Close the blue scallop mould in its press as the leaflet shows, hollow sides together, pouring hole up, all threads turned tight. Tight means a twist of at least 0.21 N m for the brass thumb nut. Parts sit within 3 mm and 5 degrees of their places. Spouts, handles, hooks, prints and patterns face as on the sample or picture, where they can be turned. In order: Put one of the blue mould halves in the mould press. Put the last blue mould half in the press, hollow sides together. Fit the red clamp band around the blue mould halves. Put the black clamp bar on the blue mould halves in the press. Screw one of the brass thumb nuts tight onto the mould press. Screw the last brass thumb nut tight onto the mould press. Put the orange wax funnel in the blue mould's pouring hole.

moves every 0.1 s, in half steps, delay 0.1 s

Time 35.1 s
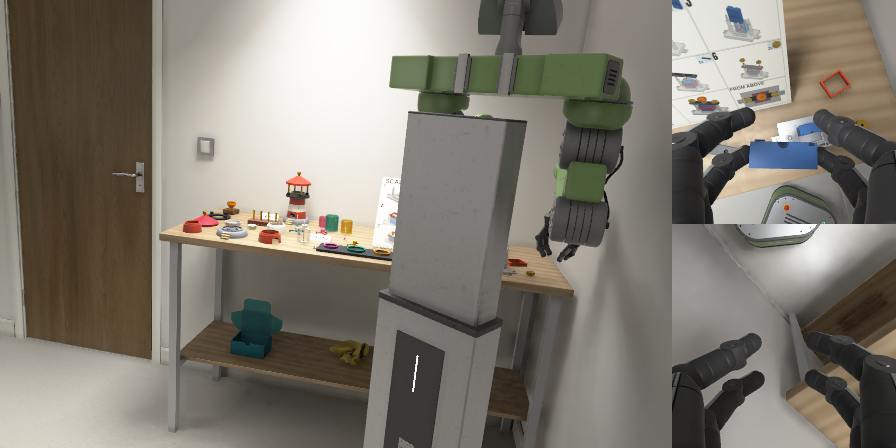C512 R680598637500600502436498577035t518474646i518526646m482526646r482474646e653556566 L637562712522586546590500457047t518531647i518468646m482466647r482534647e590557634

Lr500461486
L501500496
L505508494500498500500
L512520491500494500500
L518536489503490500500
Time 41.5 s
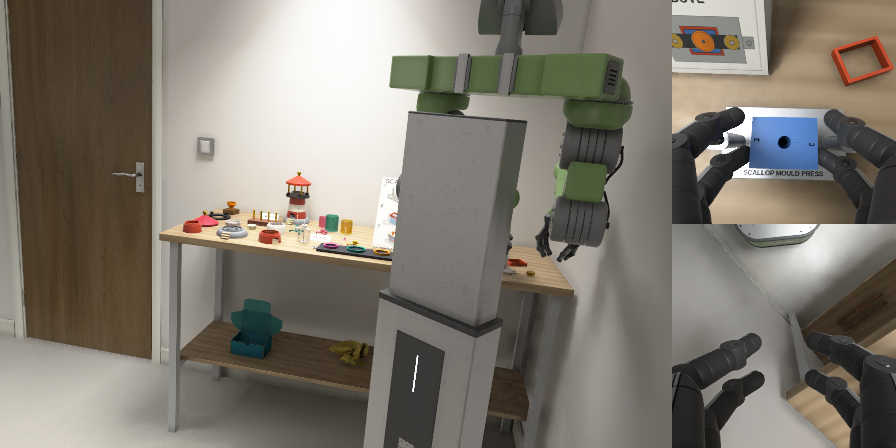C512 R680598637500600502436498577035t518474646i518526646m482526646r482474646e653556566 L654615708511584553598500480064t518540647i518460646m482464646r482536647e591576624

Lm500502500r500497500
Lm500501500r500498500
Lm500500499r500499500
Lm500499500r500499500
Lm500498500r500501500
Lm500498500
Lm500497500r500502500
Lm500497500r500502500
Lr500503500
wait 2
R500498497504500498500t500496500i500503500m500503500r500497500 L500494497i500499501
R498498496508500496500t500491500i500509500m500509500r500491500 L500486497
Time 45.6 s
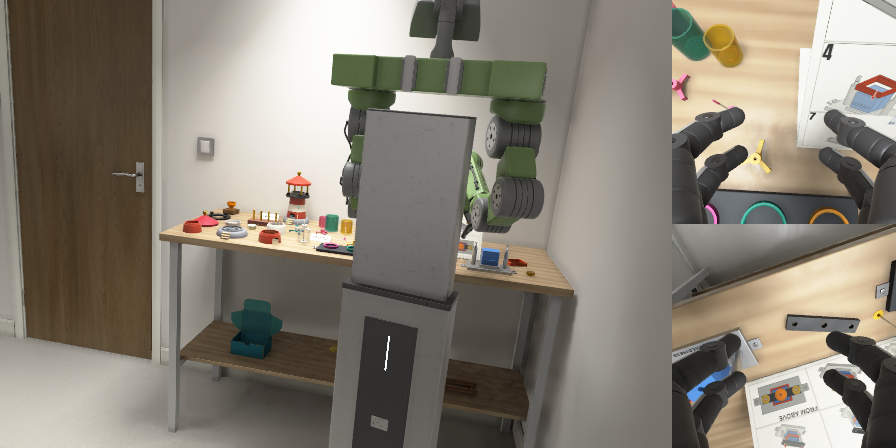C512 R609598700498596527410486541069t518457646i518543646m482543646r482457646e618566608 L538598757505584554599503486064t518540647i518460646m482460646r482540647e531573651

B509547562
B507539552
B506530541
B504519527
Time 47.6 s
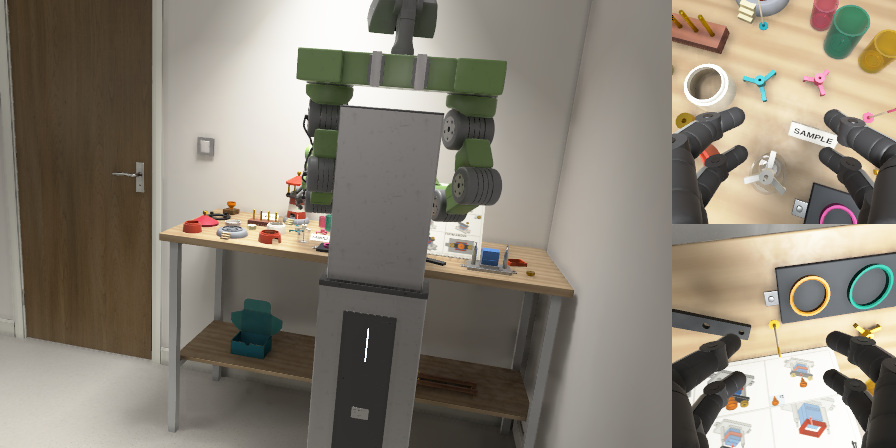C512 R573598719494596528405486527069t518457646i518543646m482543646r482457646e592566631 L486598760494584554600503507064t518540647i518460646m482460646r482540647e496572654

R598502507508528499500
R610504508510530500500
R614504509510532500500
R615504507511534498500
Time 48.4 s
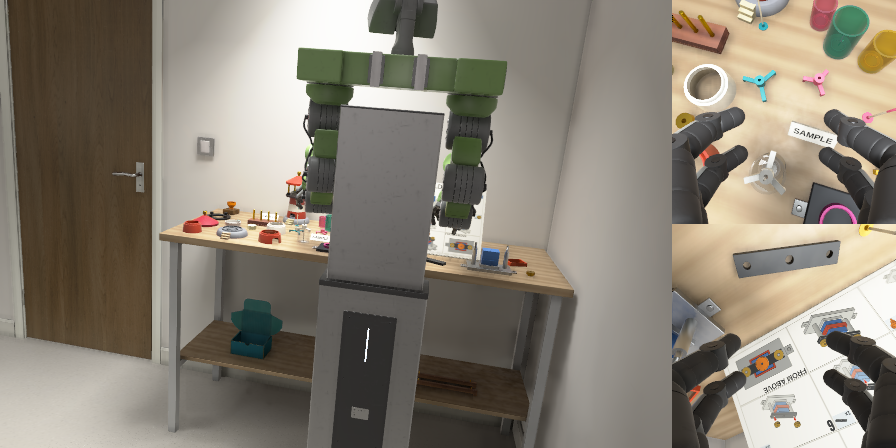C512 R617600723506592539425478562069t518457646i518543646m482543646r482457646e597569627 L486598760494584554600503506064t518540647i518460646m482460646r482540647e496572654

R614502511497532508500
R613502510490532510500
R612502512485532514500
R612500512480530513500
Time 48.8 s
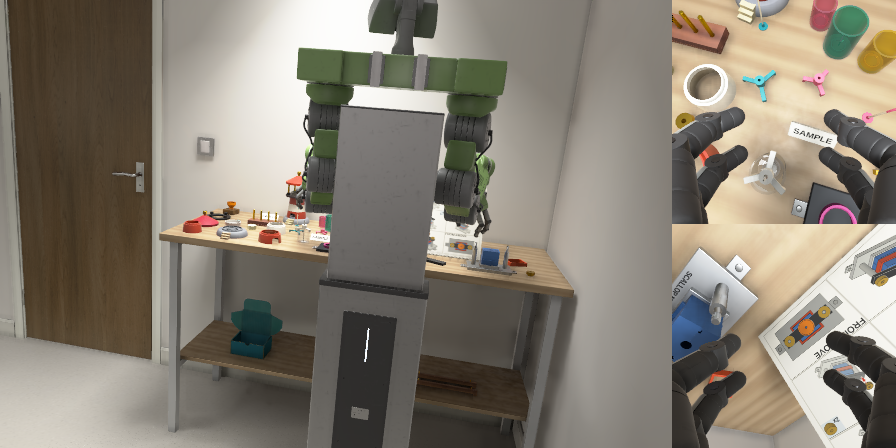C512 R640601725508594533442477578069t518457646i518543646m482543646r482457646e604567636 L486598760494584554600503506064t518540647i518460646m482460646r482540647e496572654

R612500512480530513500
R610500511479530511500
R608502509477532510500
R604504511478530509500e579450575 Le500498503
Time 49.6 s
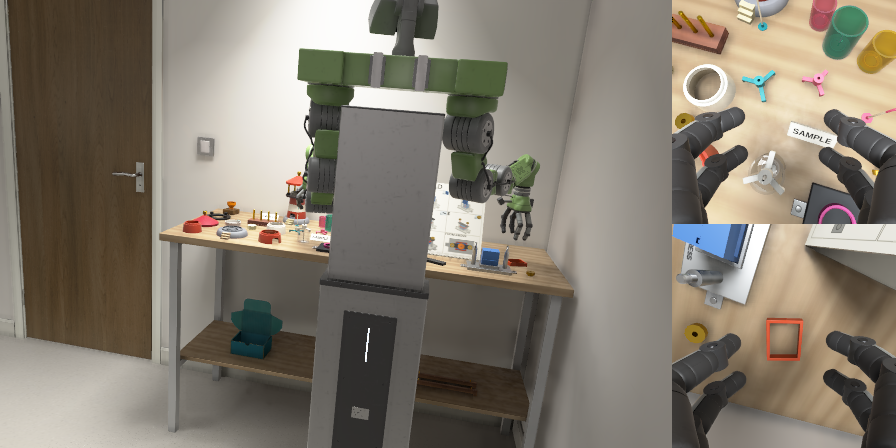C512 R683606729499600502482498598069t518457646i518543646m482543646r482457646e635546667 L487598760494584554600503506064t518540647i518460646m482460646r482540647e496572654

R523554503496508499500
R507558500
R500550500
R496536499
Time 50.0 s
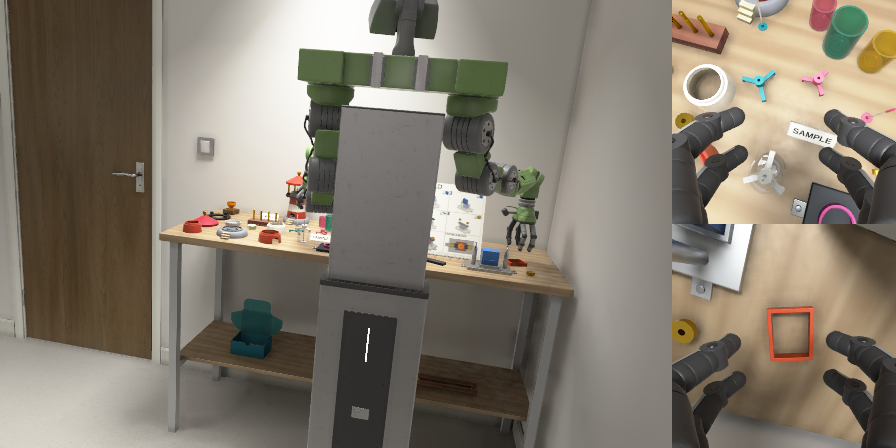C512 R687616730499600500486500599069t518457646i518543646m482543646r482457646e639546670 L487598760494584554600503507064t518540647i518460646m482460646r482540647e496572654

R496522499
R496510499
hold
hold
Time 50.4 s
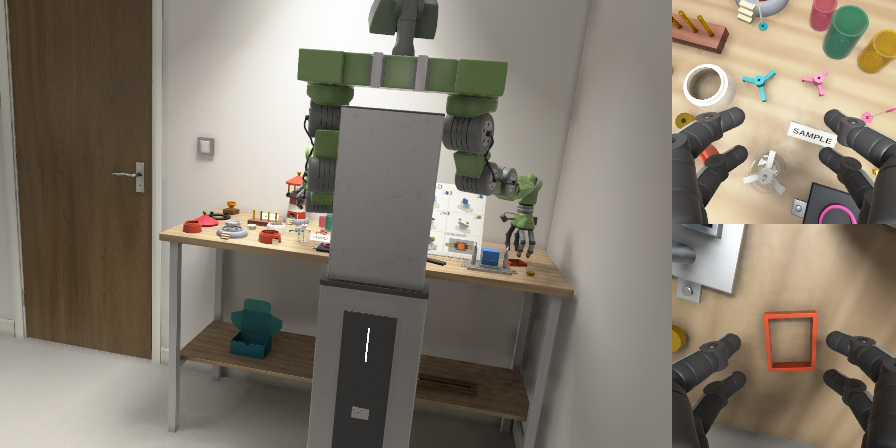C512 R687621730500600500486500599069t518457646i518543646m482543646r482457646e639549670 L487598760494584554600503507064t518540647i518460646m482460646r482540647e496572654

hold
hold
hold
R495498496
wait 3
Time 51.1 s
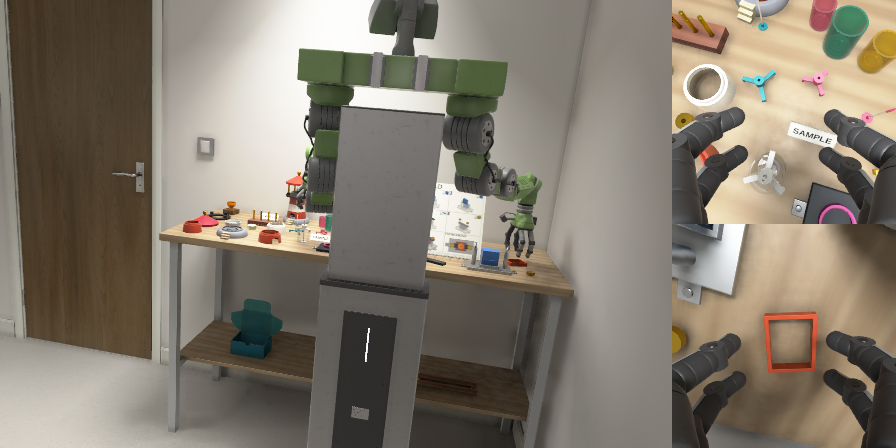C512 R686621730500600500486500599069t518457646i518543646m482543646r482457646e638549670 L487598760494584554600503507064t518540647i518460646m482460646r482540647e496572654

R499504502
R499514504
R500526507
R500534507
R499534504501500498500
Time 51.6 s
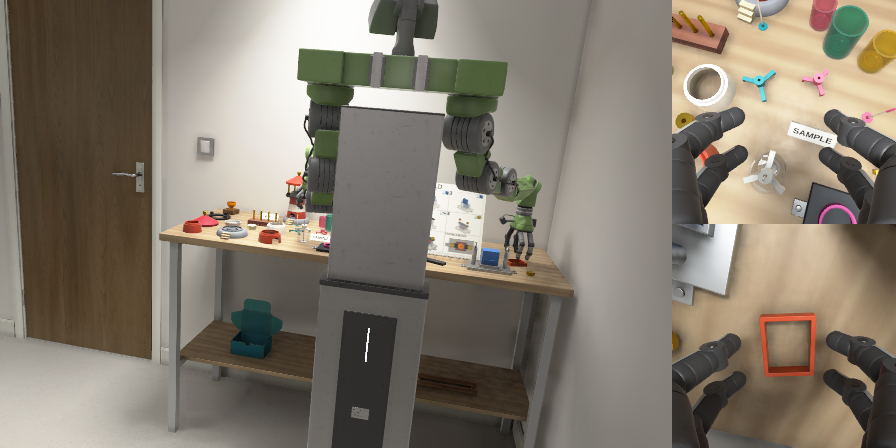C512 R687624731500600500486500599069t518457646i518543646m482543646r482457646e639549671 L487598760494584554600503507064t518540647i518460646m482460646r482540647e496572654

R499530502
R498520499
R498512499
hold
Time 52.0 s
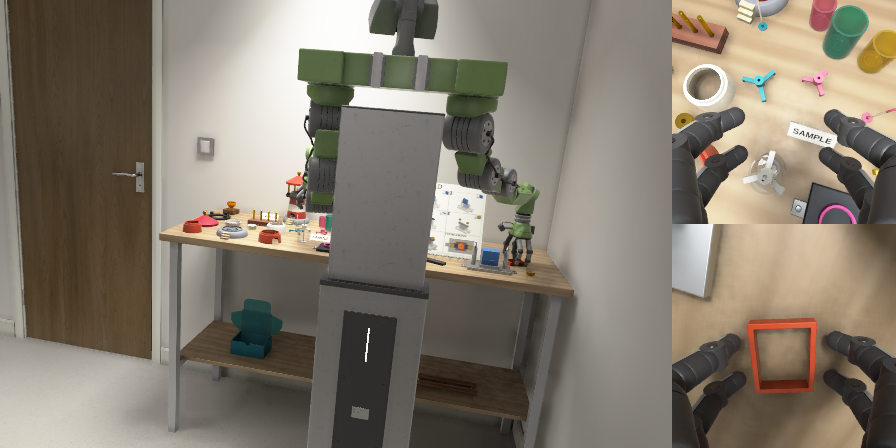C512 R687631732500600500486500599069t518457646i518543646m482543646r482457646e640549673 L487598760494584554600503507064t518540647i518460646m482460646r482540647e496572654

R497500498
hold
hold
Rt500503500i500497500m500497500r500503500
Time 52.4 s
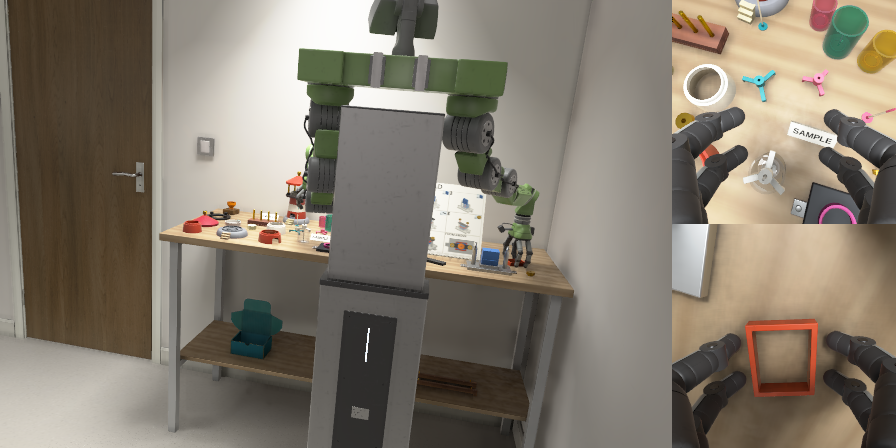C512 R687631732500600500486500599069t518457646i518543646m482543646r482457646e640550673 L487598760494584554600503507064t518540647i518460646m482460646r482540647e496572654

Rt500509500i500491500m500491500r500508500
Rt500512500i500488500m500488500r500512500
Rt500504500i500497500m500497500r500503500
Rt500507499i500489498m500489498r500511498
Rt500518495i500474493m500474493r500526493
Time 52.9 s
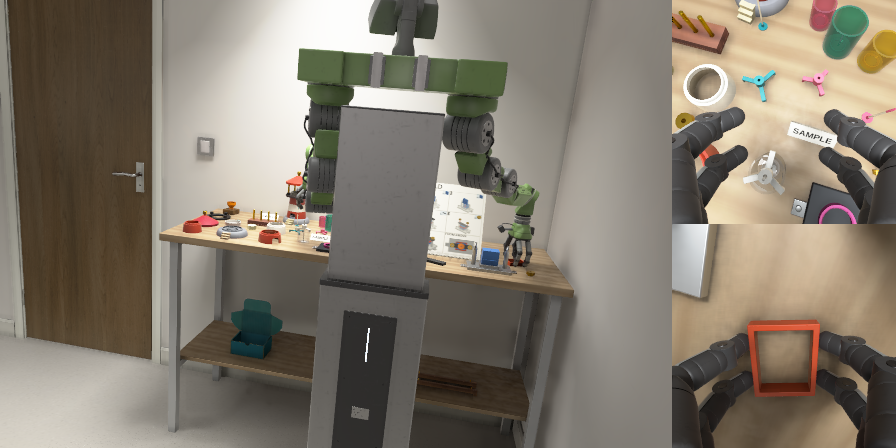C512 R687631732500600500486500599053t518466646i518535646m482534646r482466646e640550673 L487598760494584554600503507064t518540647i518460646m482460646r482540647e496572654

Rt500528490i500460485m500461485r500539485
Rt500528490i500460484m500461484r500540484
Rm500461485r500539485
Rt500527491
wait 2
R497492498
R497486498
R498476499
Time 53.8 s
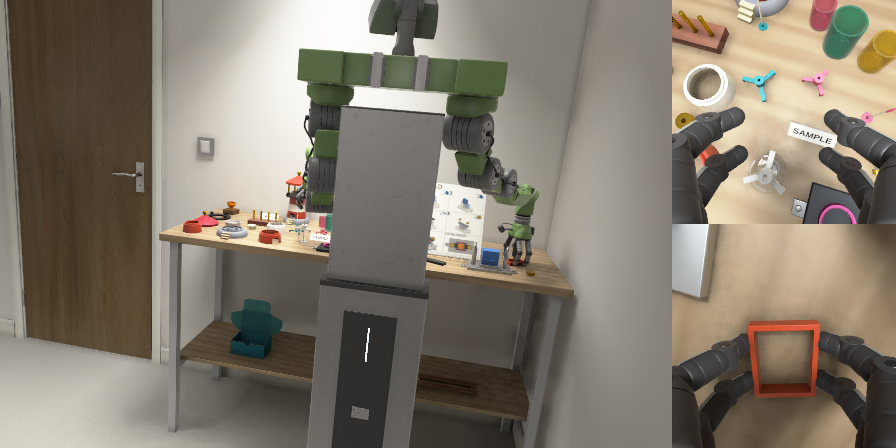C512 R687631732500600500486500599049t518468646i518533646m482533646r482468646e640550673 L487598760494584554600503507064t518540647i518460646m482460646r482540647e496572654

R498466496
R500448497
R498436496
R495424496
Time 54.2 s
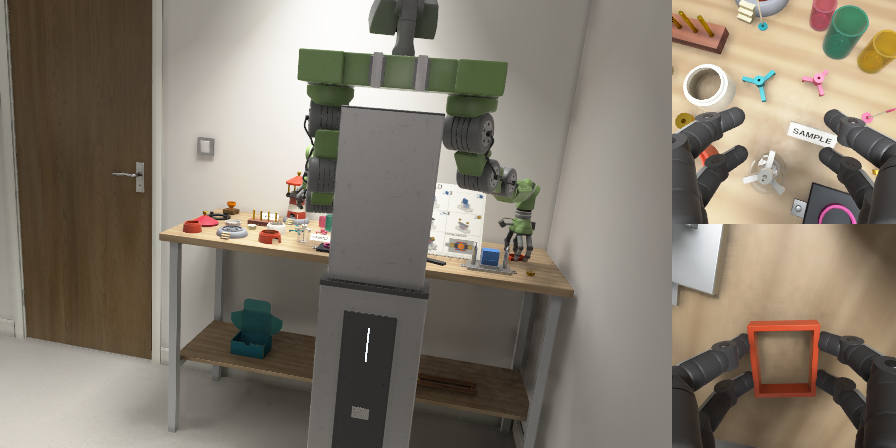C512 R687623732500600501486499599049t518468646i518533646m482533646r482468646e639547671 L487598760494584554600503507064t518540647i518460646m482460646r482540647e496572654

R490422493
R481428485499504502500
R470438477499508502500
R454454465500514500500e466512469
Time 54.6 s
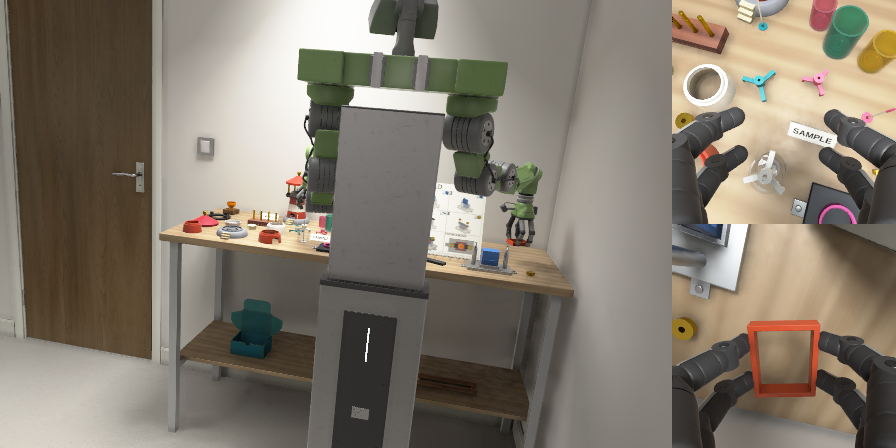C512 R685610731500600501486499599049t518468646i518533646m482533646r482468646e637544670 L487598760494584554600503507064t518540647i518460646m482460646r482540647e496572654

R441468455498518499500
R425486443497522500500
R416496436499524502500
R414502435499524502500
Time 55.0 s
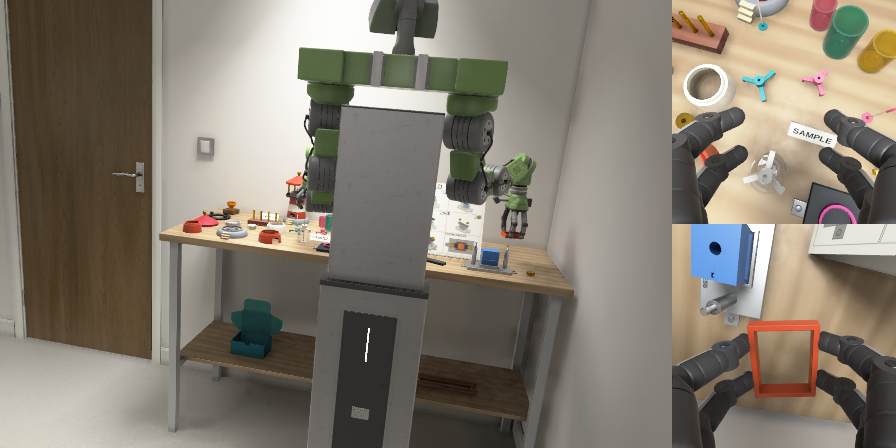C512 R672603721501600501500499600049t518468646i518533646m482533646r482468646e624550657 L487598760494584554600503507064t518540647i518460646m482460646r482540647e496571653

R419502438499524502500
R432502448498522503500e453516449
R446504459498518503500e466522462 Le500500503
R463504472499512502500e478520476 Le500496503
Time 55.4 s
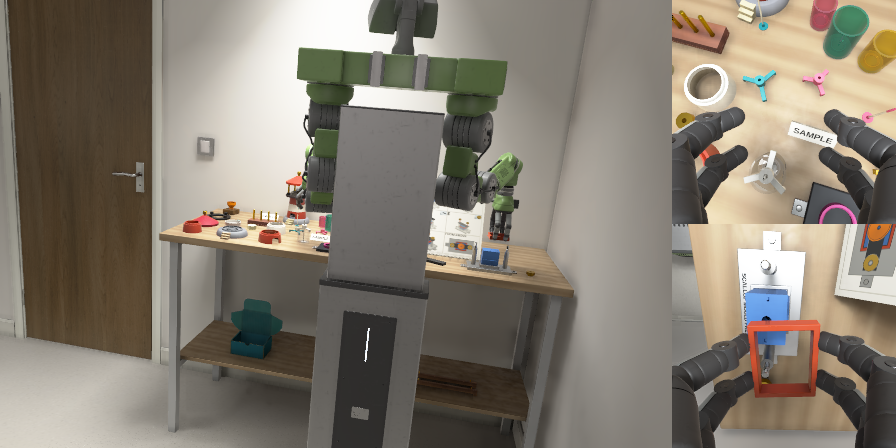C512 R659603711501600501515499599049t518468646i518533646m482533646r482468646e615552647 L486598760494584554600503507064t518540647i518460646m482460646r482540647e496571654

R476502482499506502500e486512485
hold
hold
hold
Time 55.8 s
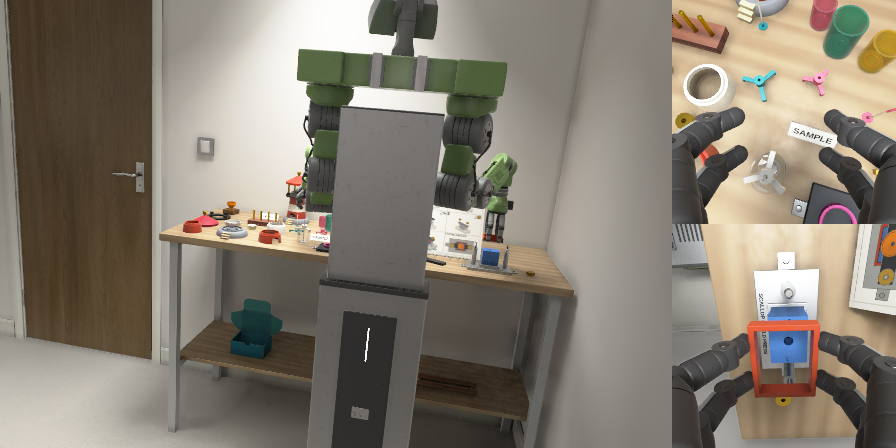C512 R653604707501600500520500598049t518468646i518533646m482533646r482468646e612555643 L487598760494584554600503507064t518540647i518460646m482460646r482540647e496571654

hold
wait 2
R498500496
R500502497
hold
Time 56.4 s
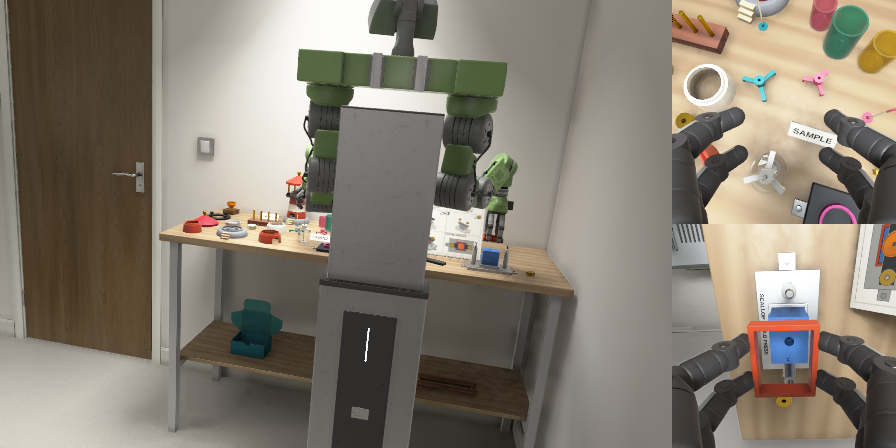C512 R653604707500600500520500598049t518468646i518533646m482533646r482468646e612555643 L487598760494584554600503507064t518540647i518460646m482460646r482540647e496571654

hold
hold
R498504499
R500512500
R500522503
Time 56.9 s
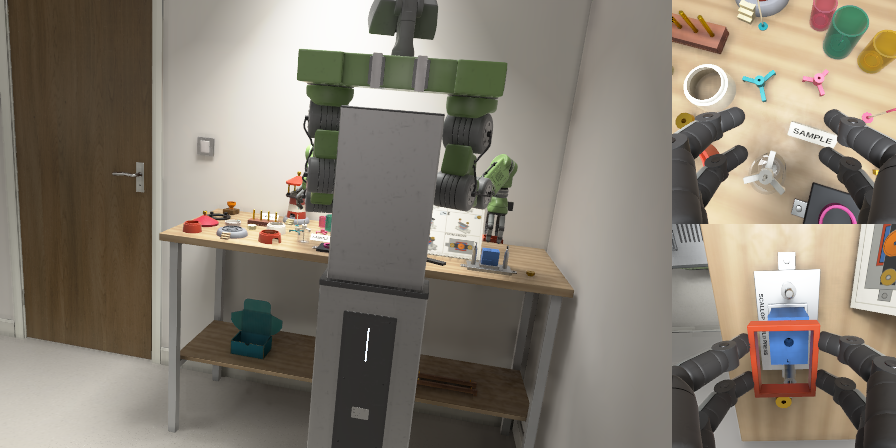C512 R653605707500600500520500598049t518468646i518533646m482533646r482468646e612556643 L487598760494584554600503507064t518540647i518460646m482460646r482540647e496571654

R502530504502500501500
R502532504
R502530501
R501524498
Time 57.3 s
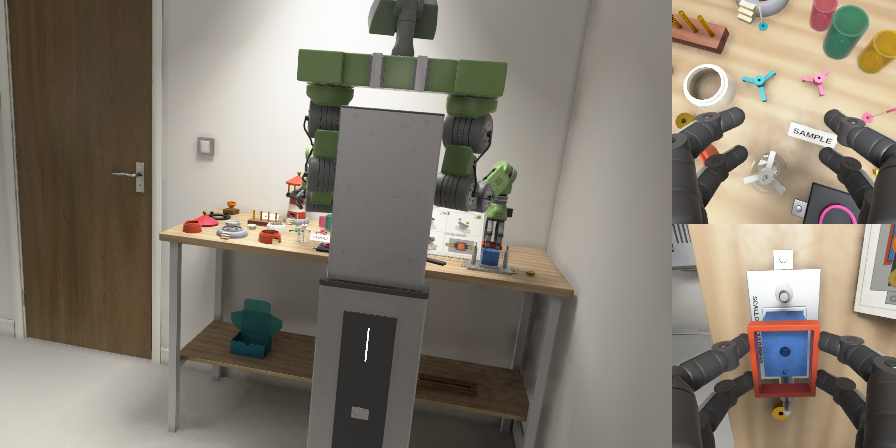C512 R654611708499600500520500598049t518468646i518533646m482533646r482468646e613558643 L487598760494584554600503507064t518540647i518460646m482460646r482540647e496571654

R500522497
R500522497
R498526499
R498532496
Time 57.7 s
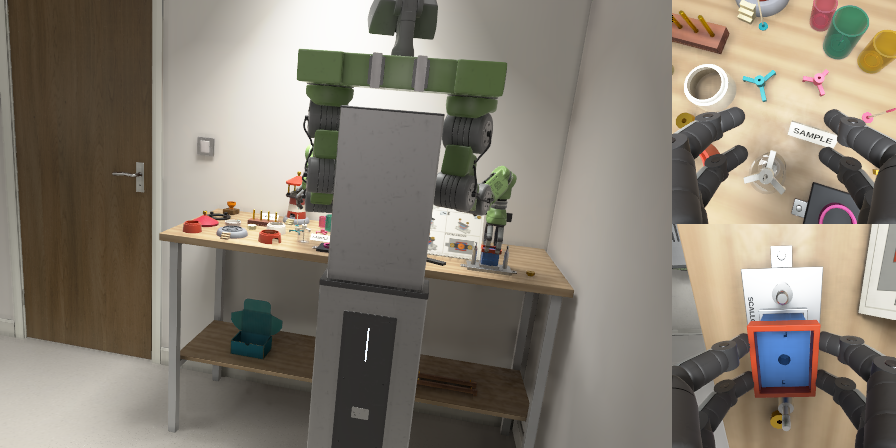C512 R654616708500600501520499598049t518468646i518533646m482533646r482468646e613561643 L486598760494584554600503507064t518540647i518460646m482460646r482540647e496571654

R500534497
R500532497
R498526499
R498520496
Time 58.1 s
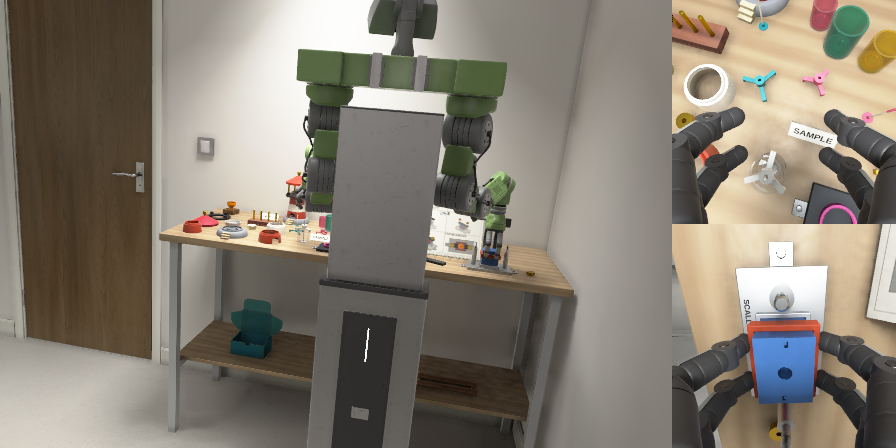C512 R654620708500600501520499598049t518468646i518533646m482533646r482468646e612563643 L486598760494584554600503507064t518540647i518460646m482460646r482540647e496571654

R498514496
hold
hold
hold
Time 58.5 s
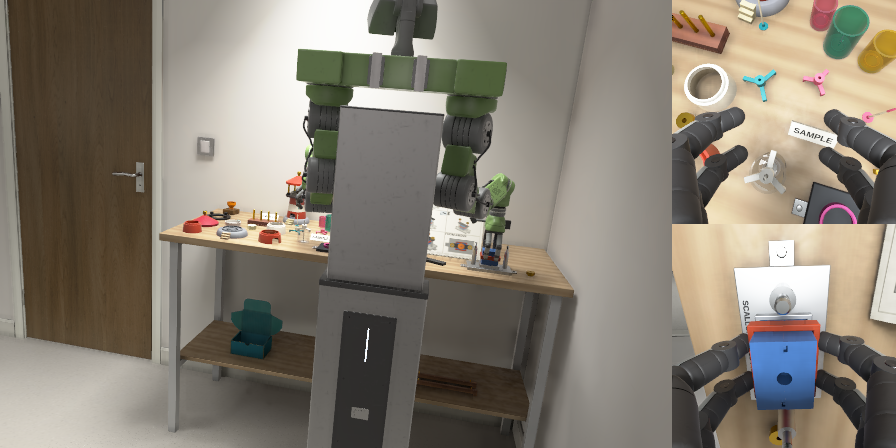C512 R654621708500600501520499598049t518468646i518533646m482533646r482468646e612563643 L486598760494584554600503507064t518540647i518460646m482460646r482540647e496571654

R500506497
R500502497
R500498497
R500494497
hold
R498494499
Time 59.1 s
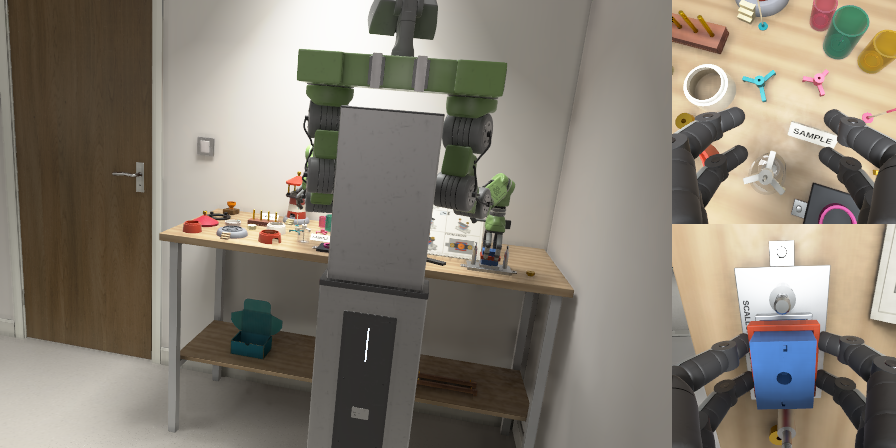C512 R654621708500600500520500598049t518468646i518533646m482533646r482468646e612563643 L487598760494584554600503507064t518540647i518460646m482460646r482540647e496571654

hold
hold
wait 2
R498496499
hold
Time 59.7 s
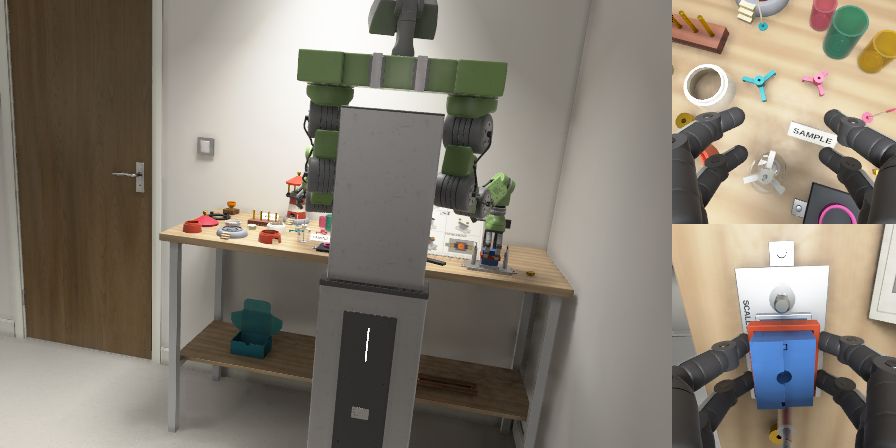C512 R654621708500600500520500598049t518468646i518533646m482533646r482468646e612563643 L487598760494584554600503507064t518540647i518460646m482460646r482540647e496571654

hold
hold
R500500497
R500502497
R498504499
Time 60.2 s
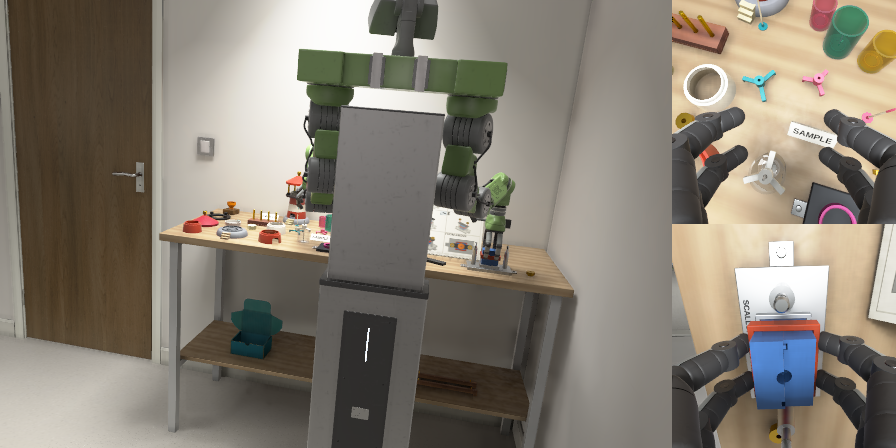C512 R654621708500600500520500598049t518468646i518533646m482533646r482468646e612563643 L487598760494584554600503507064t518540647i518460646m482460646r482540647e496571654

R498504499t500521494i500469490m500470490r500530491
Rt500507499i500489498m500489498r500511498
Rt500499500i500501500m500501500r500499500
Rt500499500i500501500m500501500r500499500
Rt500499500i500501500m500501500r500499500
Rt500498500i500501500m500501500r500498500
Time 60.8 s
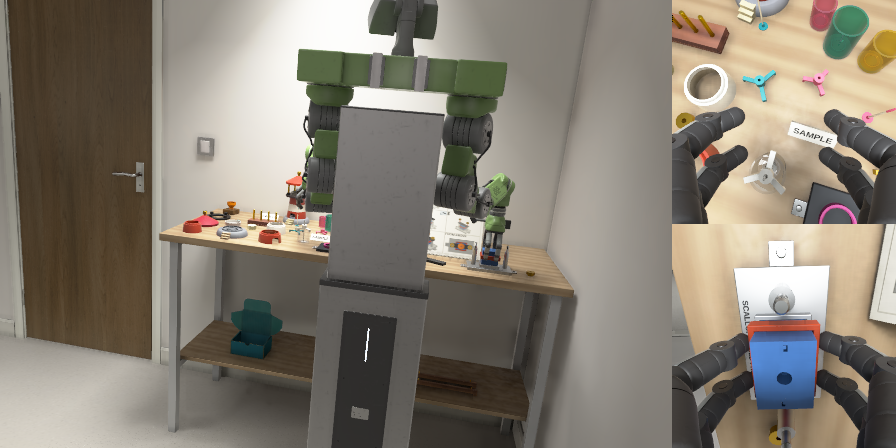C512 R654621708500600500520500598053t518466646i518535646m482535646r482466646e612563643 L487598760494584554600503507064t518540647i518460646m482460646r482540647e496571654

Rt500494500i500505500m500505500r500494500
Rt500494500i500506500m500506500r500494500
Ri500504500
Rm500502501
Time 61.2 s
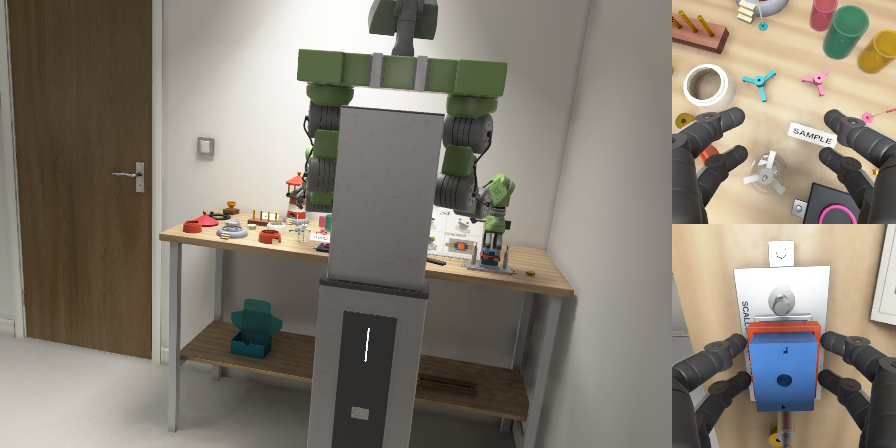C512 R654622708500600500520500598062t518461646i518539646m482539646r482461646e612563643 L487598760494584554600503507064t518540647i518460646m482460646r482540647e496571654

hold
Rr500500501
Rt500500501
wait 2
R500494497
R500488497
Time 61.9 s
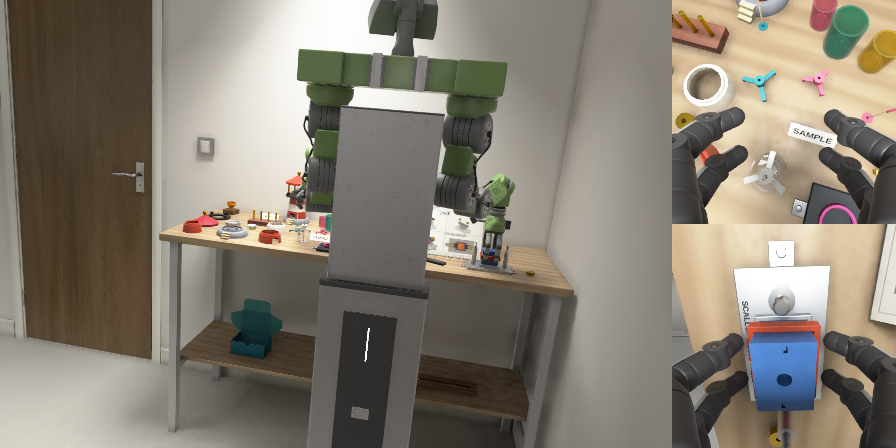C512 R654621708500600500520500598065t518459647i518541646m482541647r482459647e612563643 L487598760494584554600503507064t518540647i518460646m482460646r482540647e496571654

R500476497
R498466499
R494452498
R487444500503502500500t500503500i500497501m500497500r500503500
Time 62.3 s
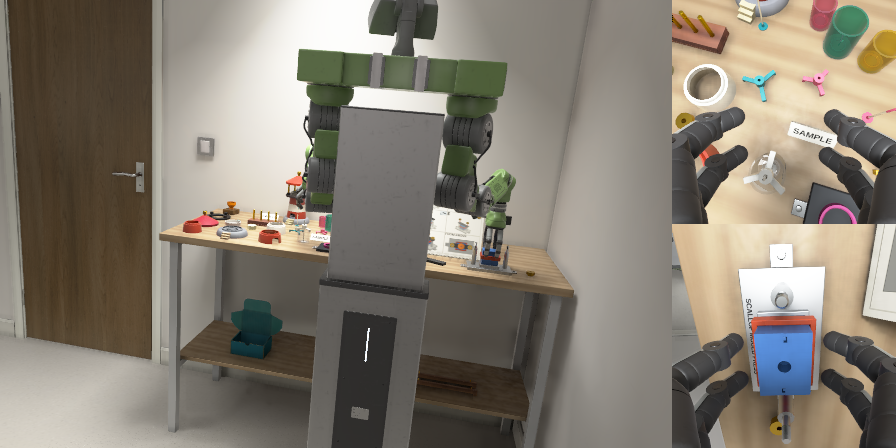C512 R654615708500600501520499598065t518459647i518541646m482541647r482459647e612560643 L487598760494584554600503507064t518540647i518460646m482460646r482540647e496571654

R475444503507506498500t500508500i500491501m500492500r500508500
R458450506510508497500t500504500i500497501m500496500r500503500
R437462510515512496500t500508498i500488498m500488498r500512498
R420474512521516496500t500503500i500497500m500498500r500503500
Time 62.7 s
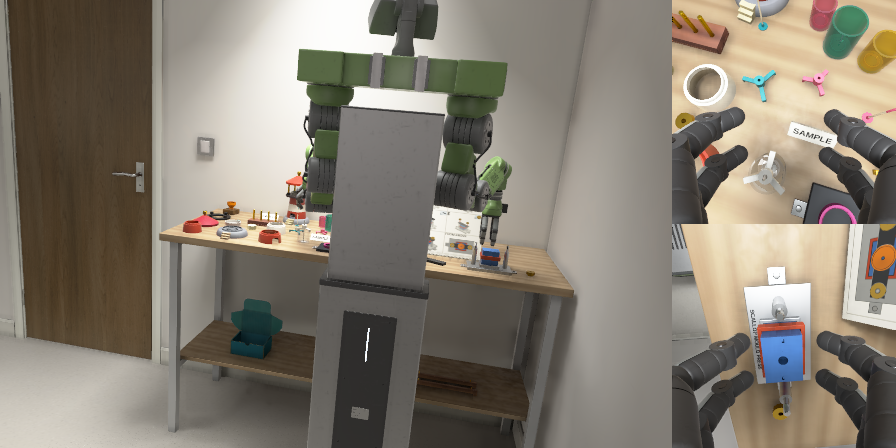C512 R648606710502600506524494597054t518465647i518535647m482536647r482464647e610557641 L487598760494584554600503507064t518540647i518460646m482460646r482540647e496571654

R405488516518520496500t500505500i500495500m500495500r500505500
R395494519513522500500t500509498i500487497m500487497r500513497
R390500522505522504500t500502500i500498500m500498500r500502500
R393502522497522508500m500501501e488492499 Le499508504
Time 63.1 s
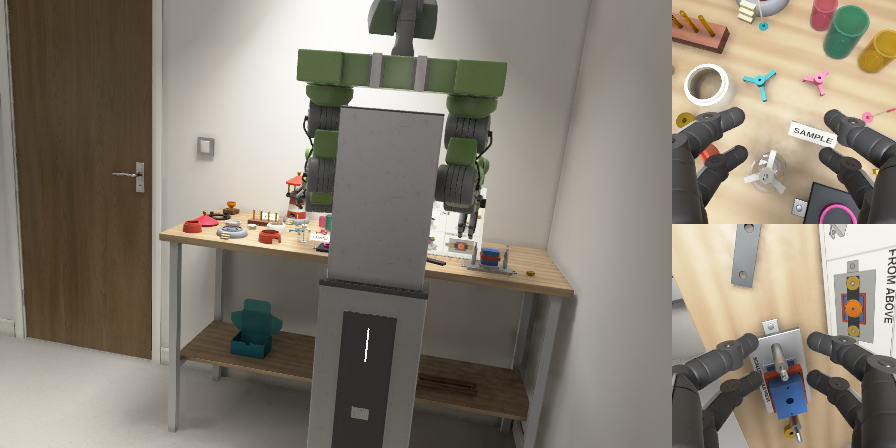C512 R628603714506598517537482591034t518474645i518524645m482525645r482476645e601558632 L486598760494584554600503507064t518540647i518460646m482460646r482540647e496571654

R400506522487520508500
R410510522481518508500
R425522519481516508500m500501500
R442534514484512508500i500501500
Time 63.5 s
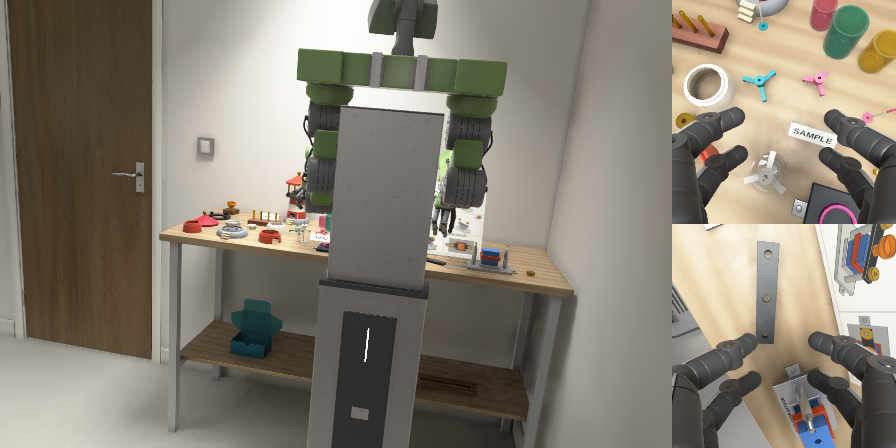C512 R607606719503600505552494585041t518471647i518528646m482528647r482471646e598555639 L487598760494584554600503507064t518540647i518460646m482460646r482540647e496572654

R462548507491508506500
R479556501495504504500
R491556498
R497548498
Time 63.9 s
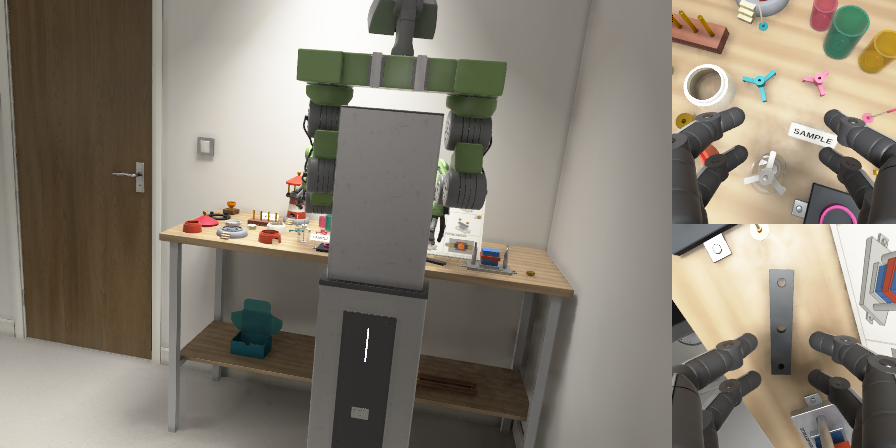C512 R601617720500600499555501584042t518471647i518529647m482529647r482471646e597557643 L486598760494584554600503507064t518540647i518460646m482460646r482540647e496572654

R500534497
R501522498
hold
hold
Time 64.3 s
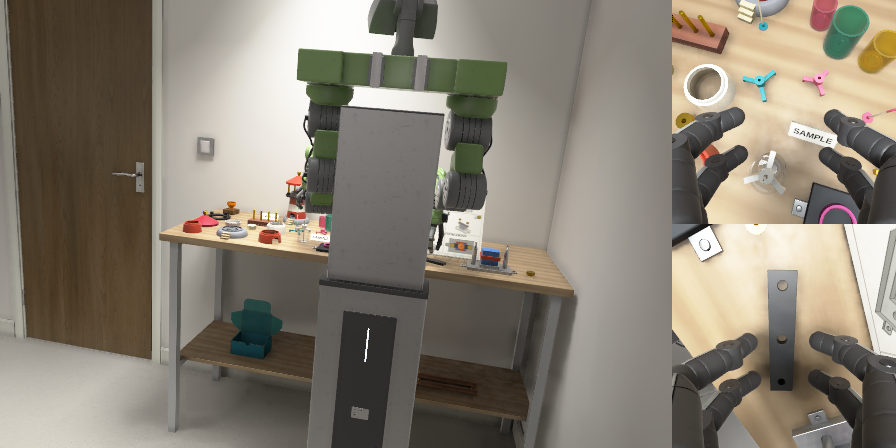C512 R601622720500600500555500584042t518471647i518529647m482529647r482471646e597560643 L486598760494584554600503507064t518540647i518460646m482460646r482540647e496572654

hold
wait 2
Re500540500
R502500497
hold
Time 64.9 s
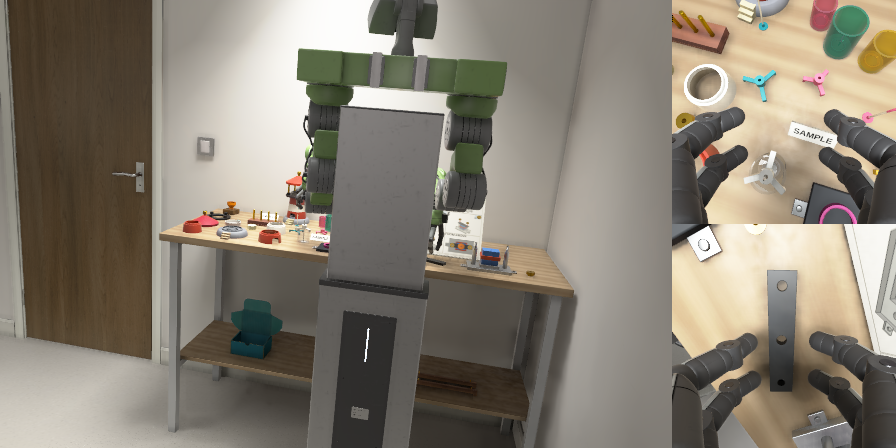C512 R601622720500600500555500584042t518471647i518529647m482529647r482471646e597561643 L486598760494584554600503507064t518540647i518460646m482460646r482540647e496572654

hold
hold
R497506498500502500500
R497516498500504500500
R494528498502506501500
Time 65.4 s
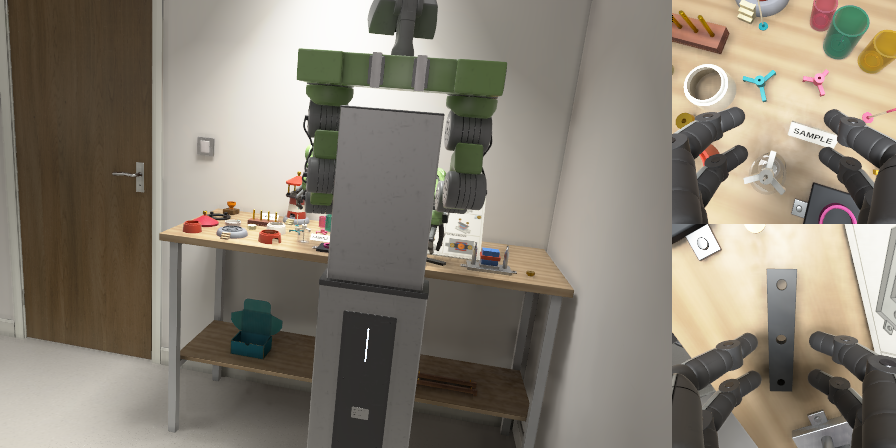C512 R601622720500600500555500583042t518471647i518529647m482529647r482471646e597561643 L486598760494584554600503507064t518540647i518460646m482460646r482540647e496572654

R494532498502506501500
R494534498
R498528499500502500500
R500522497
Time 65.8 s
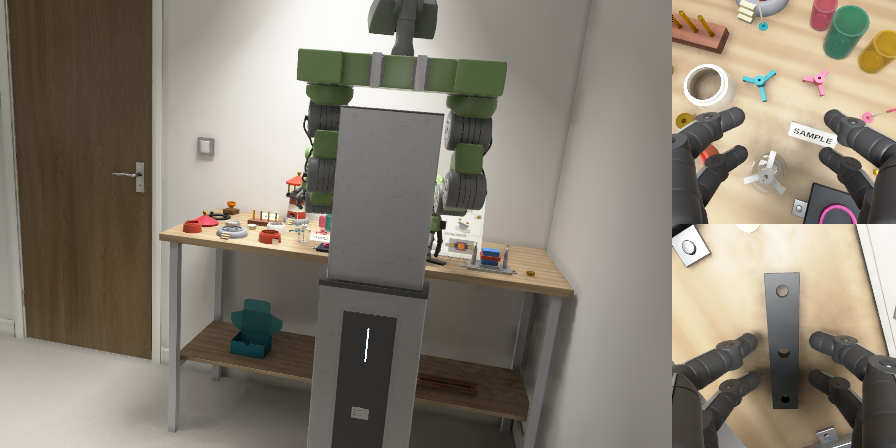C512 R600629720500600500558500581042t518471647i518529647m482529647r482471646e597563642 L486598760494584554600503507064t518540647i518460646m482460646r482540647e496572654

R501512498
hold
R500504497
hold
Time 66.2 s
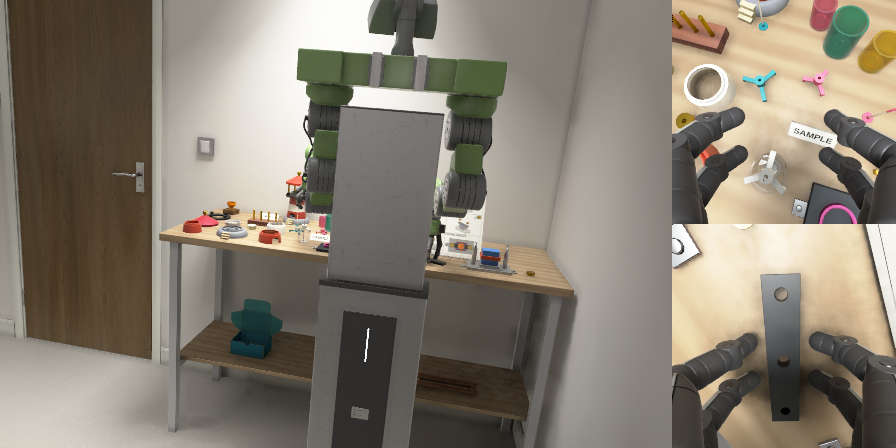C512 R600632720500600500558500581041t518471647i518529646m482529646r482471646e597564643 L486598760494584554600503507064t518540647i518460646m482460646r482540647e496572654

hold
R500506497
R501508496t500503500i500498500m500498500r500502500
Rt500508500i500492500m500492500r500508500
Rt500512500i500489500m500489500r500511500
Rt500505500i500489500m500489500r500511500
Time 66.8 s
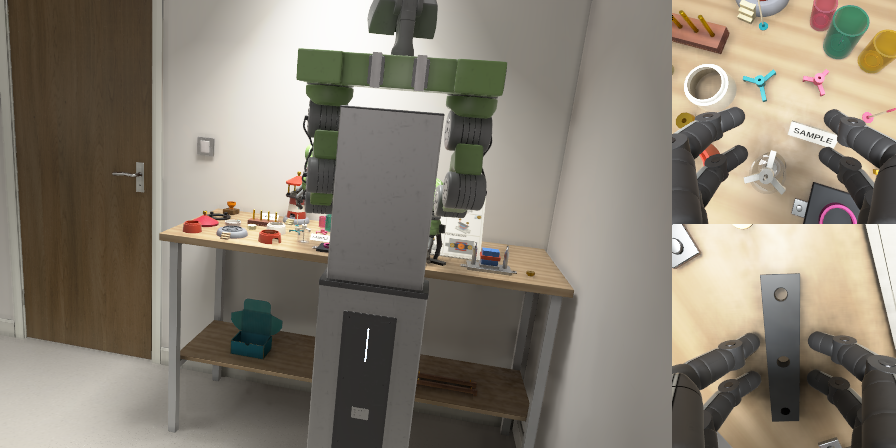C512 R600632720500600500559500581036t518475647i518527646m482527646r482472646e597564643 L486598760494584554600503507064t518540647i518460646m482460646r482540647e496572654

Rt500502500i500496500m500496500r500504500
Rt500502500i500499500m500499500
Rt500508497i500491497m500492497r500509497
Rt500514495i500483494m500484494r500517494
Rt500517494i500478492m500479492r500521492
Rt500515494
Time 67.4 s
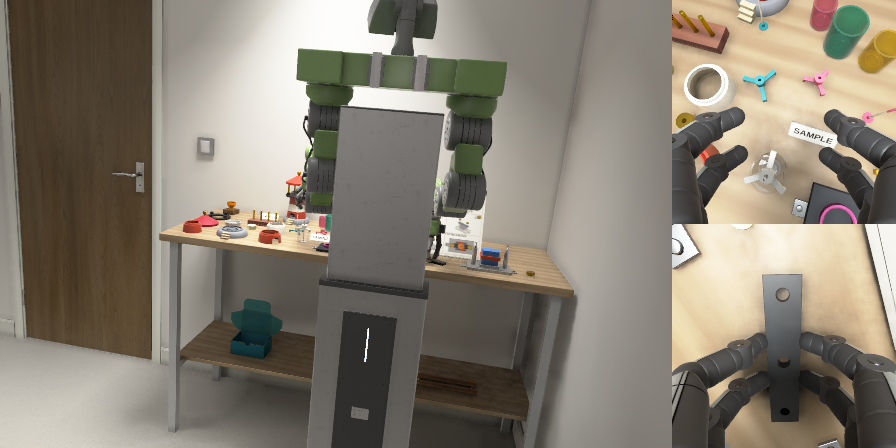C512 R600632720500600500558500581023t518481646i518520646m482519646r482480646e597564643 L486598760494584554600503507064t518540647i518460646m482460646r482540647e496572654

Ri500479492
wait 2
R499502494
R499496494
R501482496
R500466497
R501448498
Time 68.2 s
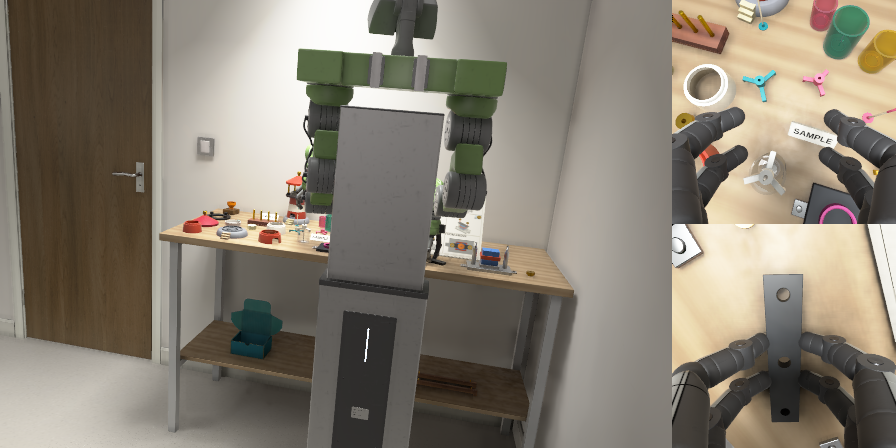C512 R600631720500600500558500581022t518481646i518520646m482519646r482481646e596564642 L487598760494584554600503507064t518540647i518460646m482460646r482540647e496572654

R500434497
R502424497e500480503
R508420496500498500500e502490507 Le500500503
R522428494500496500500
